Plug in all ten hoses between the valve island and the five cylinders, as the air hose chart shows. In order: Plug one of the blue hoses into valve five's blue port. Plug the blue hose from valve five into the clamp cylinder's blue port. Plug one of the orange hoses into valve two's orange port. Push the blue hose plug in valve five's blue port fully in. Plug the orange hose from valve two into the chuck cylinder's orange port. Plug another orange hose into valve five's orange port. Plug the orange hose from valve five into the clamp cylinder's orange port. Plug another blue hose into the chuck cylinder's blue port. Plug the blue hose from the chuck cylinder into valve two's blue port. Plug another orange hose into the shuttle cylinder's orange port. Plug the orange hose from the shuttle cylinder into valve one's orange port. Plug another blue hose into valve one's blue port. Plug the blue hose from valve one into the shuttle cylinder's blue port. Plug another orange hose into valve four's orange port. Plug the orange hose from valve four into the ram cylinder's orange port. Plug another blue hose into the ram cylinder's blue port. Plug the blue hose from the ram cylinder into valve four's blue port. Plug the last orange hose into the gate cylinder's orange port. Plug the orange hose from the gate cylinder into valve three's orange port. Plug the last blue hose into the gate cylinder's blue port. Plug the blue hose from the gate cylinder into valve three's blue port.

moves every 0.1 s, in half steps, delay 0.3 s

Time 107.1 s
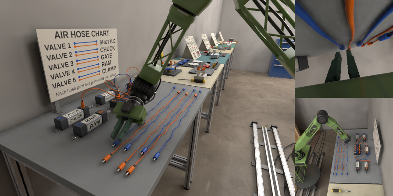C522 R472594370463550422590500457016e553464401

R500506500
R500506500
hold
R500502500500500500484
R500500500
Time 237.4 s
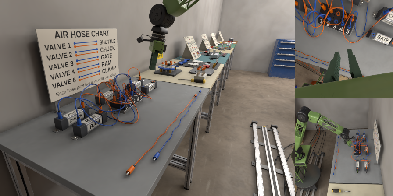C522 R505555463485599498484500599022e599435409

R582508513510478470500
R580516515510478470500
R578524517512478470500
R574532517514476470500
R572536517514476472500
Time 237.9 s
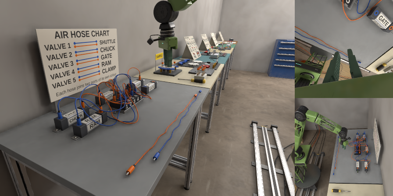C522 R529553466514599506462499593022e604433407

R568542521514478474500
R564548521516478474500
R560552521518476474500
R556556521518476474500
R550560523520478476500
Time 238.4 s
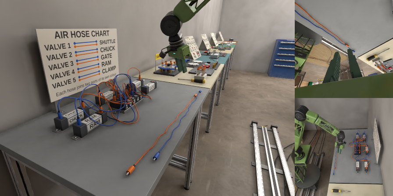C522 R548562471534591523444500583022e602433407

R544564525522478476500
R538566525522476478500
R530564520520478480500
R520554516516484484500
R512540510512488490500
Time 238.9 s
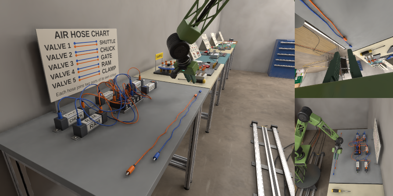C522 R561575477545577545430499571022e595437409

R508522506506494494500
R504508502504496498500
hold
R500500500500500500500
hold
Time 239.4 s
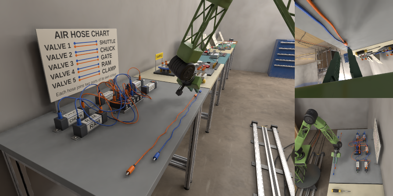C522 R566587481547565560421500561022e584445414

hold
R508504514506494494495
R516510530512488490500
R519518540516486488500
R517520538518486488500
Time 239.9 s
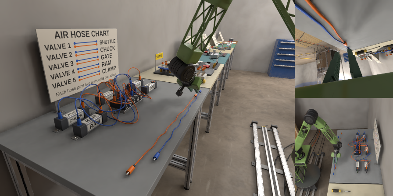C522 R566587481546564561420500560022e583445415

R512524528514488490500
R506524516508492494500
R504520506
R500518502
R494510504
